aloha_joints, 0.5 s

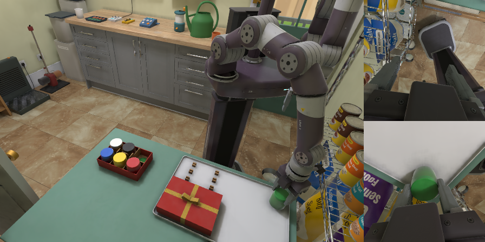R joints -18 53 34 68 0 25 97, 469 -55 69, 0 0 -100, -98 -19 0, 52. L joints -32 7 15 140 0 18 -2, 253 69 277, -1 0 -100, -56 -83 0, 94. Torso joints 835. Base. Camera 794 -519 738, -75 17 -64, 19 98 4
[-0.559, 0.130, 0.267, 2.444, 0.003, 0.307, -0.039, 1.00, -0.317, 0.927, 0.602, 1.188, 0.001, 0.428, 1.693, 0.55, 0.835, 0.000, 0.000, 0.000]

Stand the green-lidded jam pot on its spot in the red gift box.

[-0.560, 0.129, 0.268, 2.445, 0.003, 0.306, -0.037, 1.00, -0.317, 0.866, 0.601, 1.228, -0.002, 0.451, 1.699, 0.45, 0.835, 0.000, 0.000, 0.000]
